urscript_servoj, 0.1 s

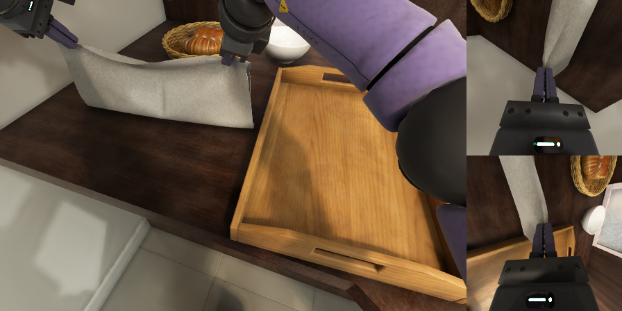R joints 104 -13 -71 48 -110 71 -42, 490 166 168, 47 41 -78, 82 11 56, 2. L joints 100 67 -59 51 -99 83 -102, 452 471 167, 57 -1 -82, -82 -11 -56, 2. Torso joints 290. Camera 132 30 349, 62 22 -75, 34 -94 0
servoj([1.8194, -0.2336, -1.2434, 0.8331, -1.9222, 1.2343, -0.7376]) # right
rq_move(249) # right
servoj([1.7419, 1.1704, -1.0337, 0.8892, -1.7335, 1.4510, -1.7870]) # left
rq_move(248) # left
set_torso([0.290])

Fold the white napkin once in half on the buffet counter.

servoj([1.7888, -0.2469, -1.2704, 0.8669, -1.8912, 1.3433, -0.6610]) # right
rq_move(250) # right
servoj([1.6800, 1.2112, -1.0443, 0.9218, -1.6741, 1.5308, -1.7855]) # left
rq_move(255) # left
